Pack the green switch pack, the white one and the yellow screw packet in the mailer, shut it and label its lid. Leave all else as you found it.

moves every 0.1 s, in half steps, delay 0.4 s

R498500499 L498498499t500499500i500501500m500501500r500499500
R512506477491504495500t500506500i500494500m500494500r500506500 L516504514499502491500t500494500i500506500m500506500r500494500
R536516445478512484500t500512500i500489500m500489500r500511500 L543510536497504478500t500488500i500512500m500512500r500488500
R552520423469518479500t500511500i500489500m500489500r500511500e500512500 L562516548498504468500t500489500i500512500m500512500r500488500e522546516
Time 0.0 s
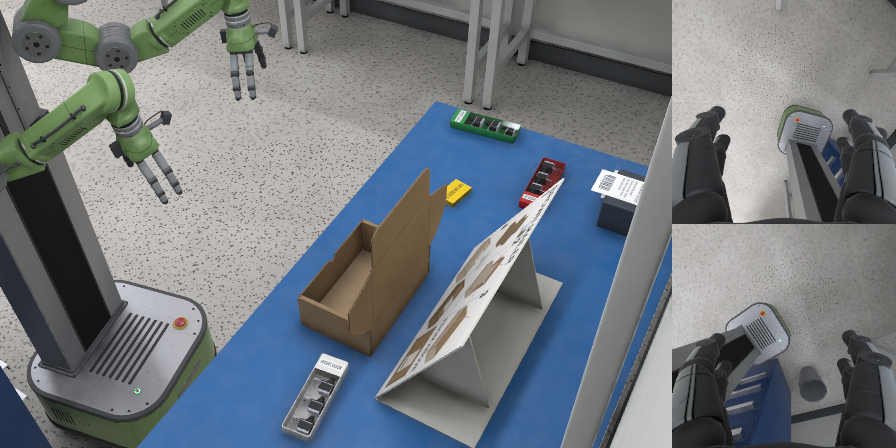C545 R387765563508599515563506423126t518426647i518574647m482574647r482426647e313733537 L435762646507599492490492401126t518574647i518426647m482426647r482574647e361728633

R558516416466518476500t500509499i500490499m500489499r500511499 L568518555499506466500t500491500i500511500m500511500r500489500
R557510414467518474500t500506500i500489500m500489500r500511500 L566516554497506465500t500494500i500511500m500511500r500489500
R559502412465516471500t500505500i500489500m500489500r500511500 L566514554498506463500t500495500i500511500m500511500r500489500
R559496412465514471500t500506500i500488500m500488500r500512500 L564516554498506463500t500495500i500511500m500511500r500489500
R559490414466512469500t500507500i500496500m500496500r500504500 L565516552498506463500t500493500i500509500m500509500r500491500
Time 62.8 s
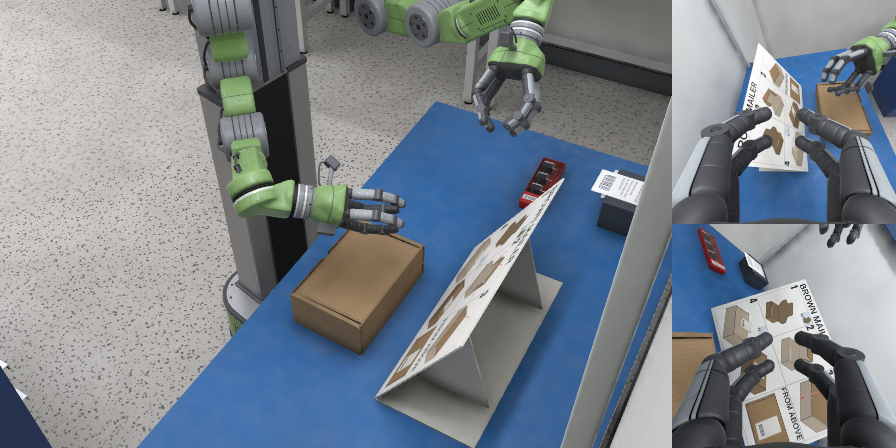C545 R515734492597526499522416450023t518480646i518520647m482520647r482480647e440743565 L562702515468560427417519552027t519522647i518478647m482478647r482522647e542706612

R567520552534514505500
R565520552534512505500
R564520549535512503500
R560518546535514503500
R560520546535514503500
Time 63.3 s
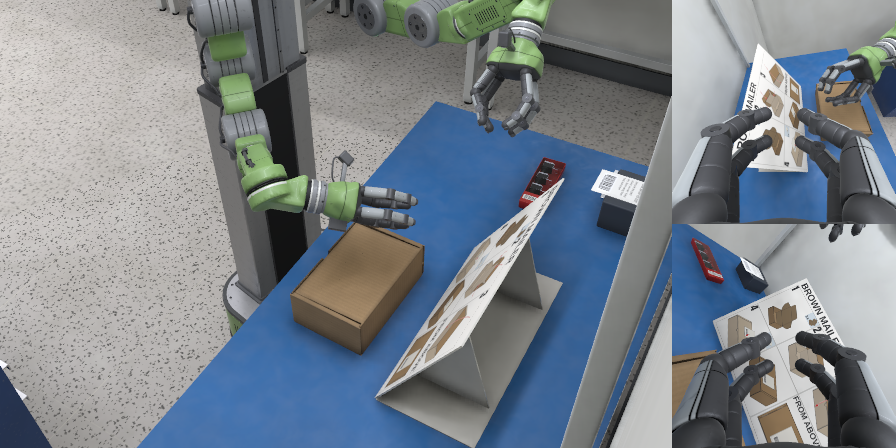C545 R524737499596528497520427435027t518478646i518521647m482521647r482479647e441744570 L561702515468560427417519552027t519522647i518478647m482478647r482522647e542706612

R560520546535514503500
R560518546534514505500
R560518546534514505500
R559520543535512503500
R556520540535512503500
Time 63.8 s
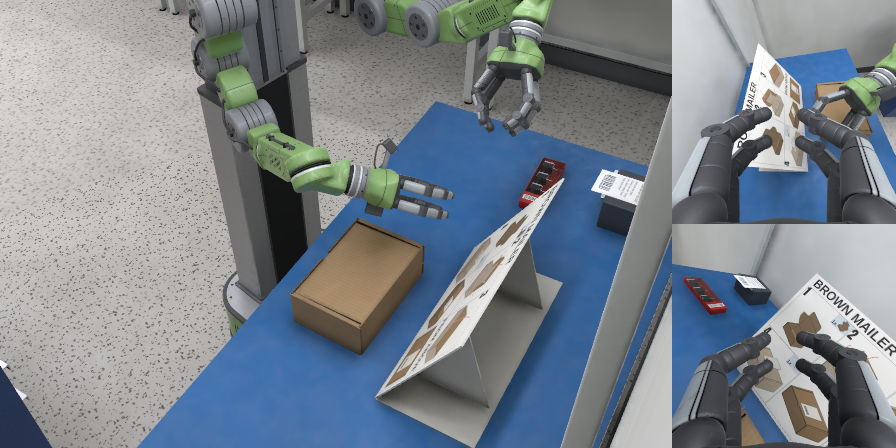C545 R541743511594533496513453413027t518478646i518522647m482522647r482478647e443744577 L562702515468560427417519552027t519522647i518478647m482478647r482522647e542706612

R554518540535514503500
R553518537535514503500
R551518536535512503500
R550518534535512503500
R549518531535514503500
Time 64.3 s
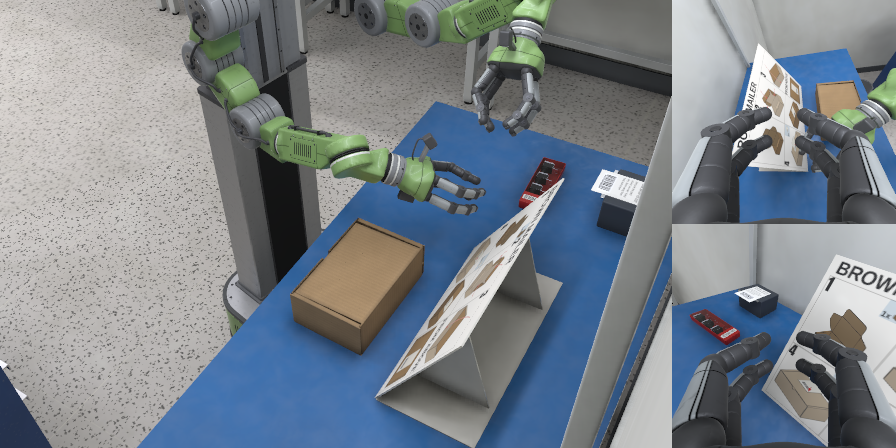C545 R559749523592539496501487401027t518478646i518522647m482522647r482478647e447743578 L562702515468560427417519552027t519522647i518478647m482478647r482522647e542706612

R547518531535514503500
R545516530535512503500
R543516527537512504500
R542516525537514504500
R540516524534514505500
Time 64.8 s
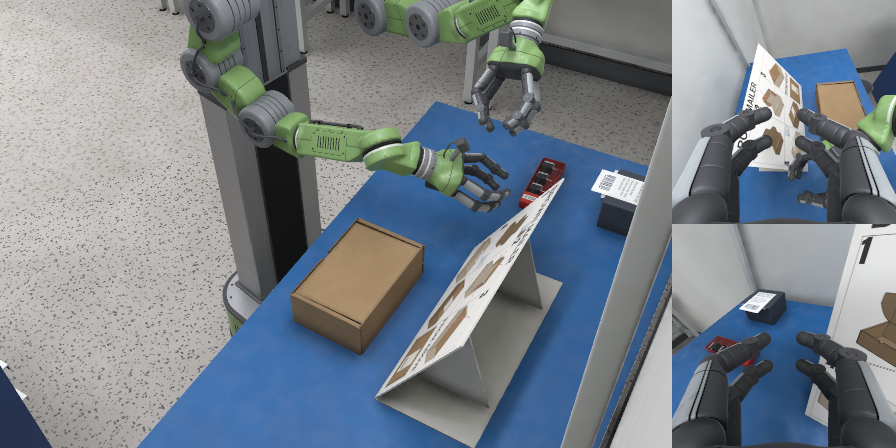C545 R571754530590543498490516402027t518478646i518522647m482522647r482478647e453740577 L562702515468560427417519552027t519522647i518478647m482478647r482522647e542706612

R538516524534512505500
R538516524535512503500
R537516521535514503500
R537516521535514503500
R535516520535512503500
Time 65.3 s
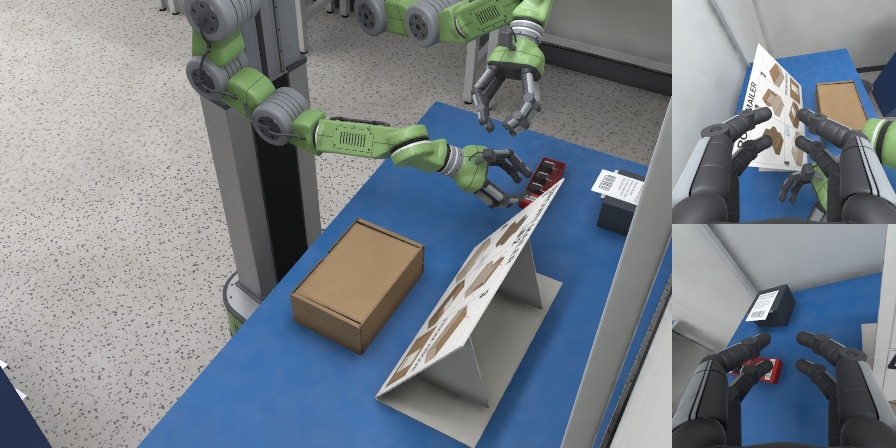C545 R584760537588547503476550416027t518478646i518522647m482522647r482478647e461737575 L562702515468560427417519552027t519522647i518478647m482478647r482522647e542706612

R535516520535512503500
R535516520535514503500
R537516521535514503500
R537516521535512503500
R538516519535512503500
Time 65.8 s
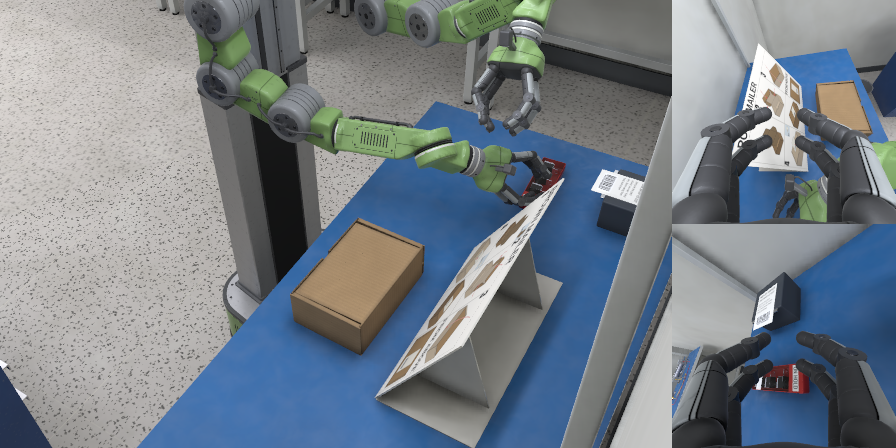C545 R593764542587548508466571438027t518478646i518522647m482522647r482478647e469734573 L562702515468560427417519552027t519522647i518478647m482478647r482522647e542706612

R537516521535514503500
R537516521535514503500
R539518522535512503500
R537516521532512505500
R523510514520508503500
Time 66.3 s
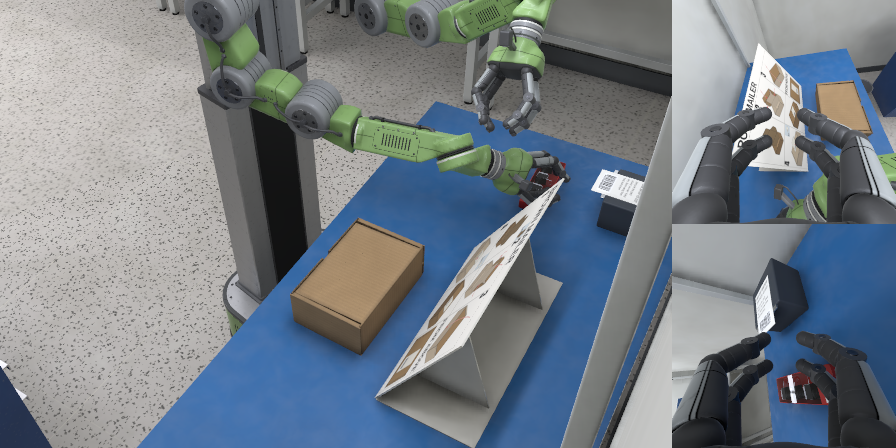C545 R605770548587548513457586472027t518478646i518522647m482522647r482478647e479730571 L562702515468560427417519552027t519522647i518478647m482478647r482522647e542706612

hold
hold
hold
hold
hold
